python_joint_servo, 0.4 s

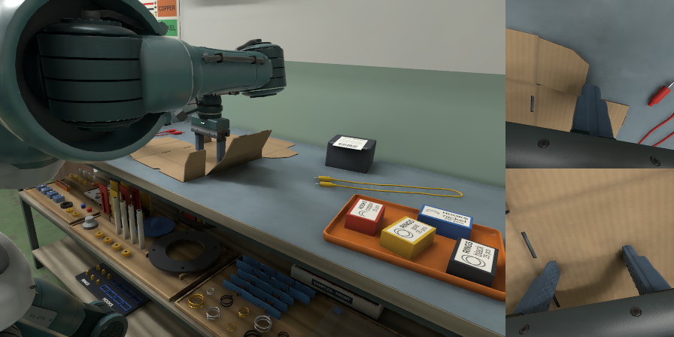R joints 90 -3 -101 66 -85 80 -109, 485 74 15, 0 0 -100, 5 100 0, 75. L joints 111 70 -116 116 93 -81 42, 394 320 58, 1 1 -100, 4 100 1, 0. Torso joints 321. Base. Camera -111 -560 307, 73 59 -34, 64 -77 4
right.servo_j([1.575, -0.053, -1.770, 1.146, -1.485, 1.390, -1.904])
right.gripper.move(0.075)
left.servo_j([1.929, 1.216, -2.029, 2.027, 1.621, -1.409, 0.741])
left.gripper.move(0.000)
torso.move(0.321)
base.move(0.000, 0.000, 0.000)

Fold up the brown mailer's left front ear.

right.servo_j([1.553, -0.055, -1.782, 1.135, -1.493, 1.371, -1.910])
left.servo_j([1.868, 1.215, -2.104, 1.991, 1.558, -1.297, 0.713])
torso.move(0.320)
